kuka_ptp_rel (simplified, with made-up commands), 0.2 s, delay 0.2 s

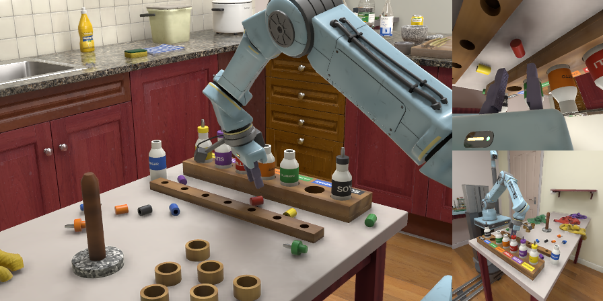R joints 3 52 -18 78 -18 64 89, 634 -186 63, -12 -24 -96, 86 -51 1, 30. Torso joints 527. Camera -103 737 506, 63 -71 -31, -76 -65 -3

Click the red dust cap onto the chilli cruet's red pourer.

PTP_REL {A1 0.02, A2 0.12, A3 0.03, A4 -0.20, A5 -0.05, A6 0.14, A7 -0.03}
